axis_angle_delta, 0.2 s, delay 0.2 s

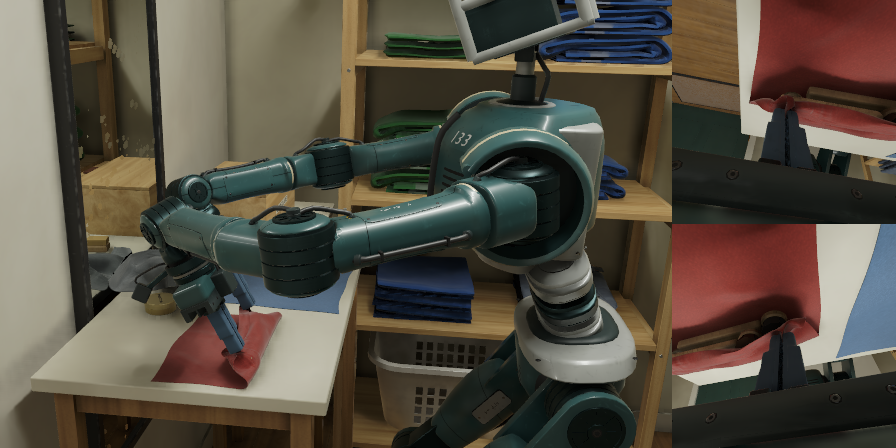R 466 30 51, -46 -1 -89, 2 -100 1, 1. L 445 192 53, -45 -1 -89, 1 -100 1, 2. Base. Camera 191 1116 542, 11 -95 -30, -99 -12 2

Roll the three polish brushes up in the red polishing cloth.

right position: 0.6 0.0 -0.6; rotation: -0.36 0.93 0.00 1.1; gripper: 0.2
left position: 0.7 0.0 -0.6; rotation: 0.11 0.99 -0.14 1.4; gripper: 0.0
